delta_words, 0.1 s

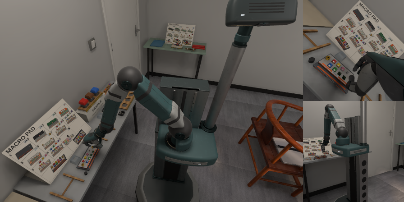R -364 860 551, -6 100 -2, -98 -5 19, 6, tips 18 32 107, 18 63 108, 6 43 74. Base. Camera 1691, 0 65 76, 100 -1 0

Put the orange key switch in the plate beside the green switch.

R right 0t500500500i500500500m500500500 B461500500
